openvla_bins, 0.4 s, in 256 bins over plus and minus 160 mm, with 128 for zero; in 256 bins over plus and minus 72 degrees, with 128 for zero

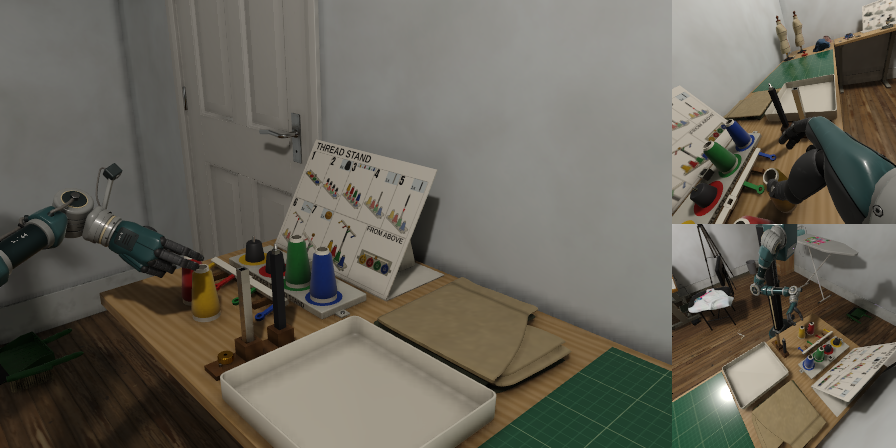R -291 62 1144, 64 35 69, 64 25 -72, 55, tips 15 12 124, 24 82 125, 7 82 125, -10 40 66, -22 39 60. Base. Camera 1384, -2 -94 -35

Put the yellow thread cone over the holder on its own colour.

119 130 128 128 128 127 146 128 128 128 128 128 128 128 128 128 128 128 128 128 128 128 128 128 128
